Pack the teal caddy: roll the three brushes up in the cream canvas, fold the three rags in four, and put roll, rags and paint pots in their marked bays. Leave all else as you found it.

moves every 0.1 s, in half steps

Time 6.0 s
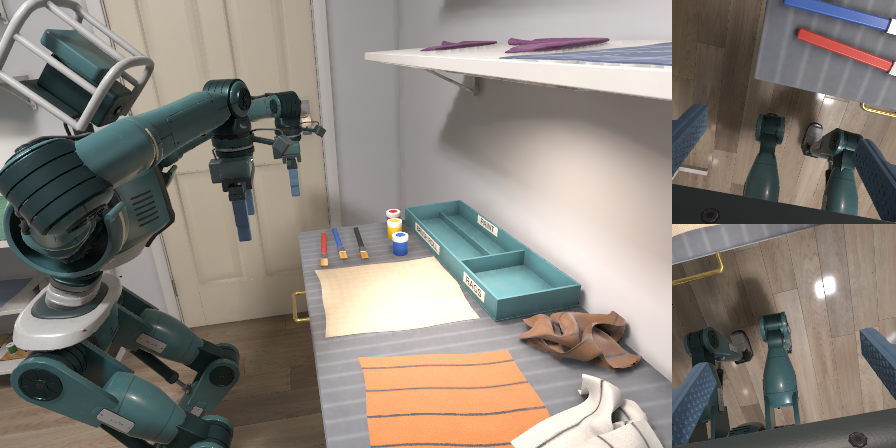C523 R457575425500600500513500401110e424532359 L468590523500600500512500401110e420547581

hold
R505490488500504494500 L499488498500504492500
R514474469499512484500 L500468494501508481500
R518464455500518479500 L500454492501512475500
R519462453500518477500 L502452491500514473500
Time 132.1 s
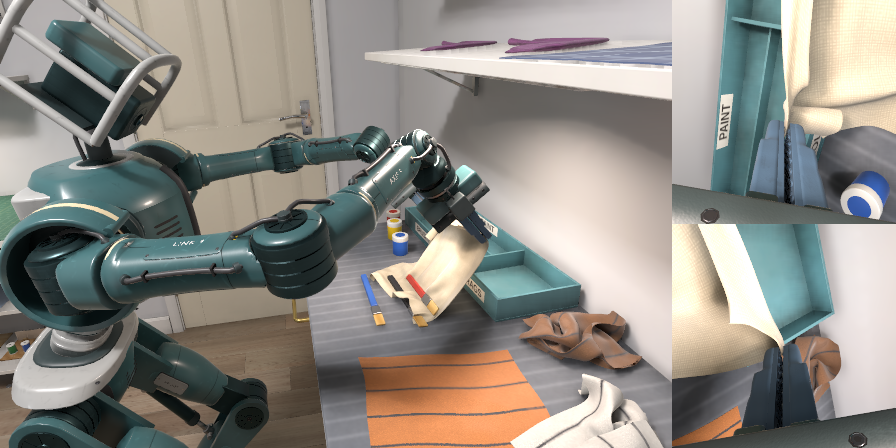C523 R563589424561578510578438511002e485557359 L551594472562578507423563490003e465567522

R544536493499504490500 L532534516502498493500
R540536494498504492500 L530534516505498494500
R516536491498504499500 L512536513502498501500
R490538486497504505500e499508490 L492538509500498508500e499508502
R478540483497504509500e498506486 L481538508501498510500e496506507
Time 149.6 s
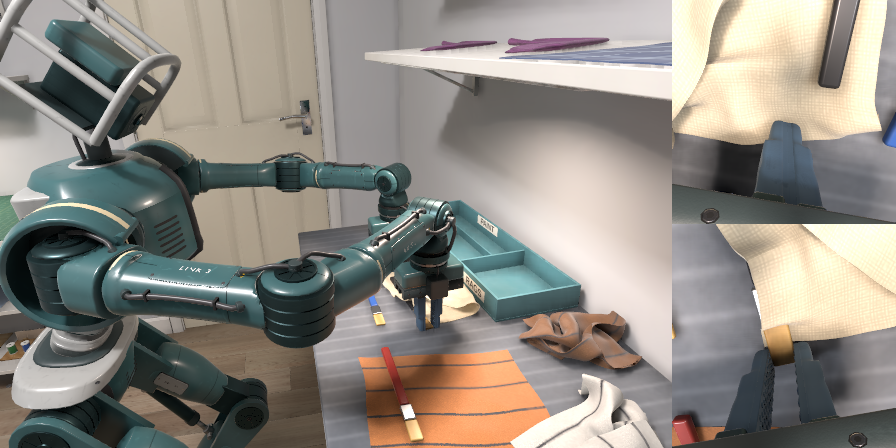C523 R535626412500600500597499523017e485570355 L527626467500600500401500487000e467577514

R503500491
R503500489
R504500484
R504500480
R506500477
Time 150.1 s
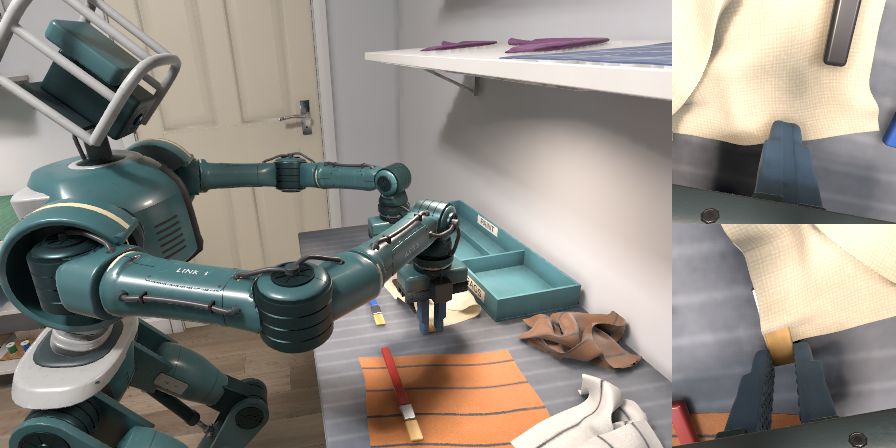C523 R535625408500600500597499523017e484570353 L527626467500600500401500487000e467577514

R506500479
R506500479
R506500479
R506500479
R506500477
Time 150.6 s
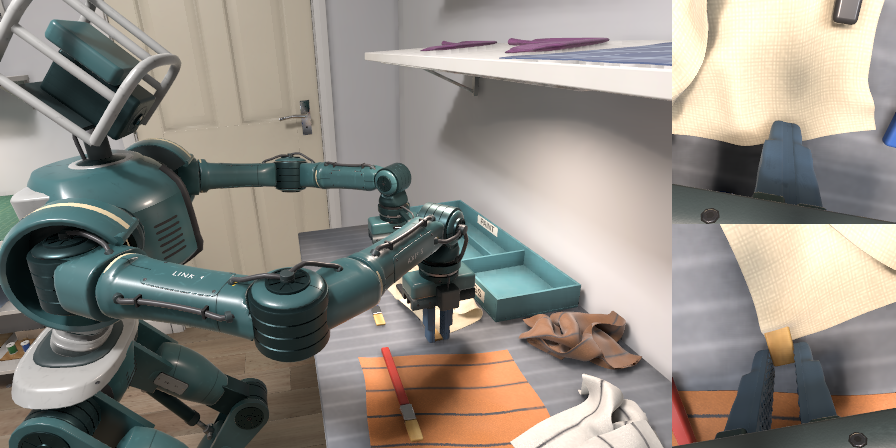C523 R537625402500600500597500523017e483570349 L527626467500600500401500487000e467577514

R506500477
R506500477
R506500477
R505500475e497494488
R507502473e497492488
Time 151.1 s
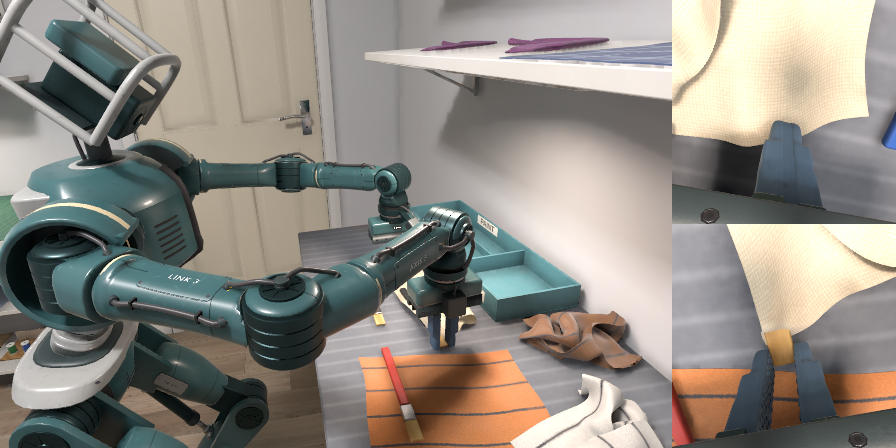C523 R538625397500600501597500523017e482570346 L527626467500600499401500487000e467577514

R509500472
R509500472
R507500473
hold
R503502489
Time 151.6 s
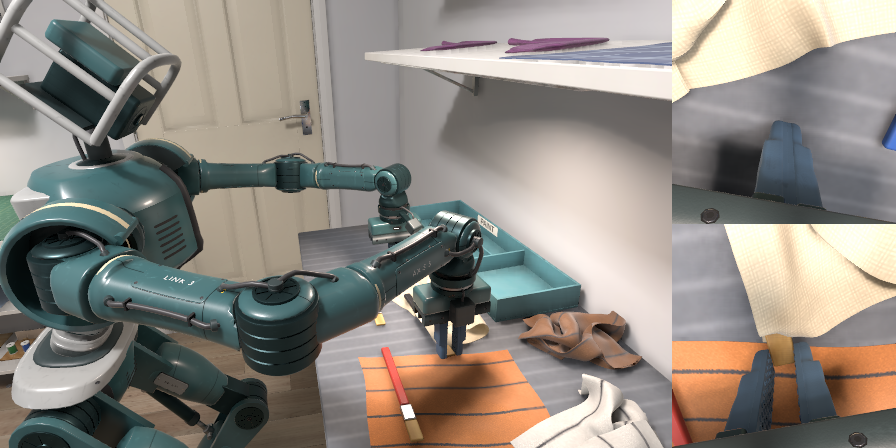C523 R539625392500600501597500524017e481569344 L527626467500600499401500487000e467577514

hold
hold
hold
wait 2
R501502504
hold
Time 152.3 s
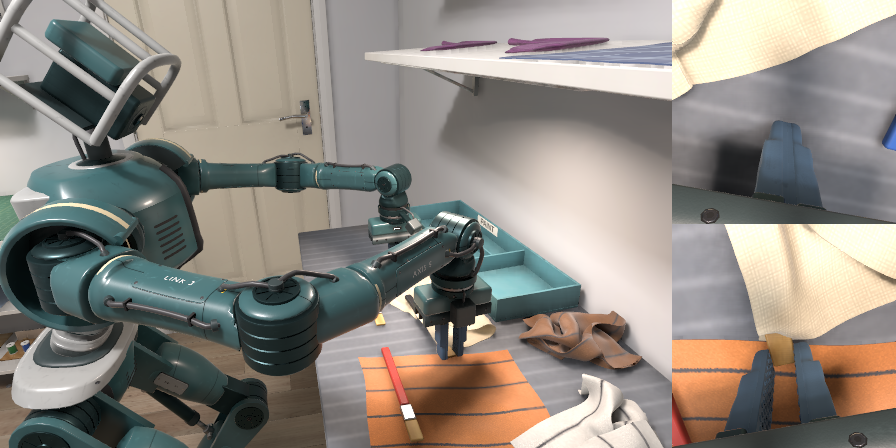C523 R539625391500600500597500523017e481569344 L527626467500600500401500487000e467577514

hold
R500500500
hold
R500502500
R500504500
R500506500500500500511
hold
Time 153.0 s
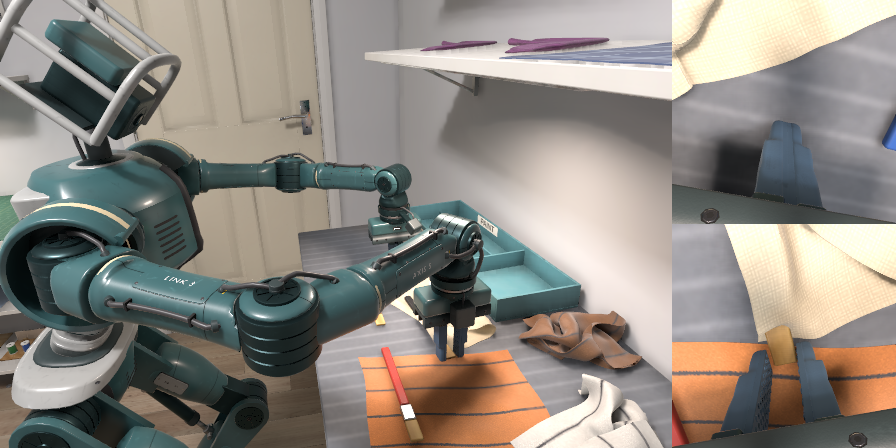C523 R539626391500600500597500523025e481570344 L527626467500600500401500487000e467577514

hold
hold
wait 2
R502488499 L499490498500500500510
R502476501 L500476494500500500512
R502470501 L501464489
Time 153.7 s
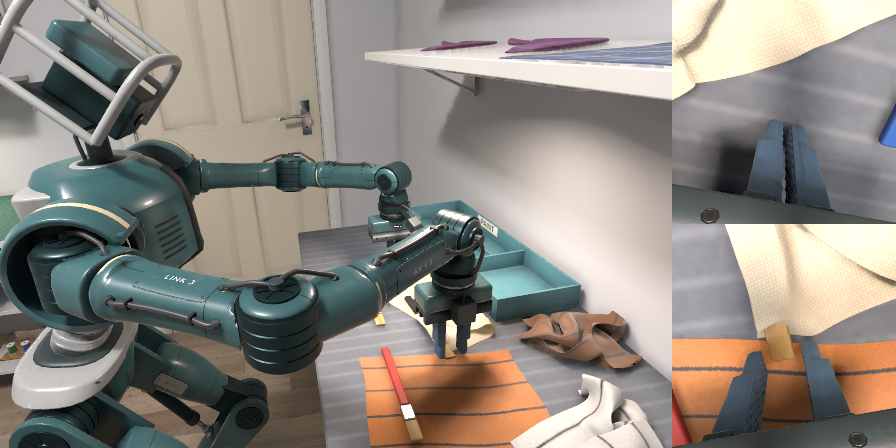C523 R540624391500600500597500523028e481569344 L527625467500600500401500487005e468576514

R502474501500500500493 L502466485500500500506
R506484507502500501500 L506478463496496499500
R508498514504500501492 L508490437489494499504
R511504516504500501493 L507498425487494498500e511498461
R511504516505500503493 L507498425486492496503
